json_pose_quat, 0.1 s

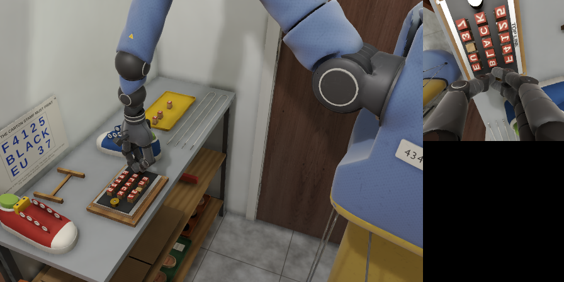R 269 -748 889, 0 -1 -100, -5 -100 1, 0, tips 0 -7 177, 15 5 177, -15 5 178. Base. Camera 856 -39 1670, -64 -47 -60, -61 80 2
{"arm": {"position": [0.269, -0.748, 0.889], "rotation": [0.003, 1.000, -0.023, -0.002], "gripper": 0.000, "thumb": [0.000, -0.007, 0.177], "index": [0.015, 0.005, 0.177], "middle": [-0.015, 0.005, 0.178]}, "base": [0.000, 0.000, 0.000]}

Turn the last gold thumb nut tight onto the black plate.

{"arm": {"position": [0.270, -0.747, 0.883], "rotation": [0.002, 0.984, -0.179, 0.001], "thumb": [0.000, -0.006, 0.177], "index": [0.015, 0.006, 0.178], "middle": [-0.015, 0.006, 0.178]}}
